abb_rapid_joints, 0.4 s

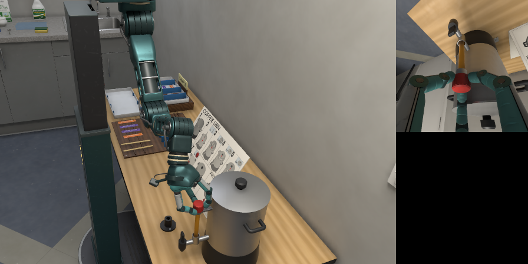R joints 91 35 82 -13 -85 -114, 106 -565 1019, 39 -23 -89, 83 52 23, 27, tips 0 -23 151, 18 10 150, -19 11 151. Torso joints 778. Base. Camera -227 -1228 1734, 37 77 -52, 92 -39 6
MoveAbsJ [90.8,35.3,81.5,-13.0,-85.3,-114.4], vmax, fine, tool0;
g_MoveTo 27.0;
Set_thumb [0.0,-22.7,151.1];
Set_index [17.6,10.1,149.9];
Set_middle [-19.4,11.2,151.3];
Set_torso [778.1];
Set_base [0.0,0.0,0.0];

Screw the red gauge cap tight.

MoveAbsJ [82.6,36.0,80.5,-33.3,-102.6,-74.2], vmax, fine, tool0;
g_MoveTo 28.5;
Set_thumb [0.0,-24.6,150.9];
Set_index [18.7,11.2,149.9];
Set_middle [-20.3,11.2,151.3];
